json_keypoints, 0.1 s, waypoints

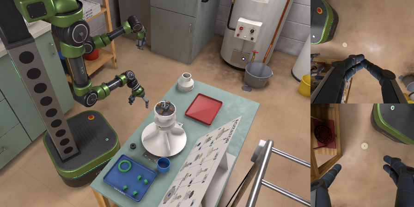R 418 -182 509, 0 0 -100, -55 84 0, 99, tips 0 -59 146, 12 57 147, -12 58 147. L 634 90 745, 0 0 -100, 92 39 0, 0, tips 0 4 144, 12 -4 146, -12 -4 146. Base. Camera -186 -1209 1722, 41 57 -71, 81 -59 0
{"right": {"points": [417.9, -182.0, 629.4, 450.6, -231.7, 509.3, 385.2, -131.7, 509.5], "thumb": [0.0, -59.1, 145.6], "index": [11.5, 57.4, 147.0], "middle": [-11.5, 57.5, 146.6]}, "left": {"points": [634.6, 90.3, 864.8, 643.4, 94.1, 744.8, 625.0, 86.2, 744.9], "thumb": [0.0, 4.5, 144.5], "index": [11.5, -3.7, 146.5], "middle": [-11.5, -3.8, 146.4]}, "base": [0.0, 0.0, 0.000]}

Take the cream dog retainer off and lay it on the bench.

{"right": {"points": [419.0, -181.8, 611.6, 450.5, -231.6, 491.5, 386.2, -131.9, 491.8], "thumb": [0.0, -59.3, 145.6], "index": [11.5, 56.9, 146.8], "middle": [-11.5, 57.9, 146.6]}, "left": {"points": [634.9, 90.3, 846.8, 644.1, 94.1, 726.8, 625.0, 86.0, 726.9], "thumb": [0.0, 4.0, 143.8], "index": [11.5, -2.3, 146.0], "middle": [-11.5, -2.3, 145.9]}, "base": [0.0, 0.1, 0.001]}
